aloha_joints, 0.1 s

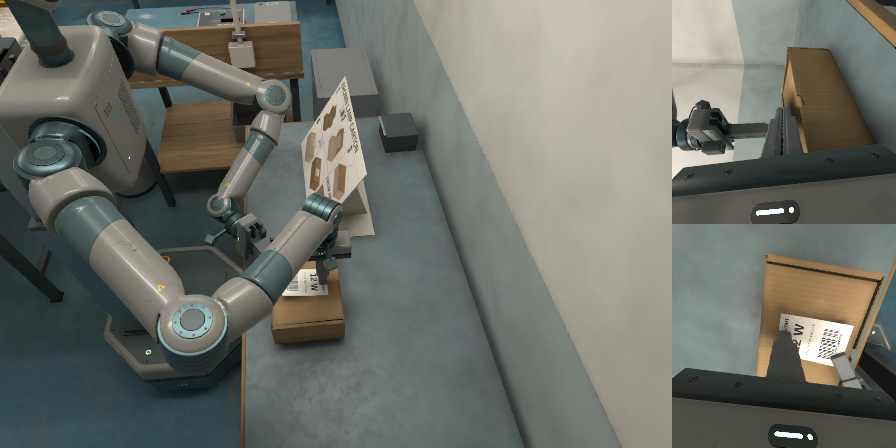R joints 81 53 -91 108 -98 84 -35, 570 -308 106, -1 0 -100, -100 -1 1, 0. L joints 69 -4 -124 108 -32 -71 30, 470 -288 107, 61 -78 -13, -21 0 -98, 0. Torso joints 719. Base. Camera 546 -856 1050, 6 60 -80, 100 -9 1
[1.199, -0.064, -2.167, 1.879, -0.563, -1.233, 0.521, 0.00, 1.406, 0.925, -1.585, 1.884, -1.712, 1.468, -0.611, 0.00, 0.719, 0.000, 0.000, 0.000]

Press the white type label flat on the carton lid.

[1.199, -0.064, -2.167, 1.878, -0.563, -1.232, 0.521, 0.00, 1.391, 0.923, -1.589, 1.877, -1.727, 1.454, -0.614, 0.00, 0.719, 0.000, 0.000, 0.000]
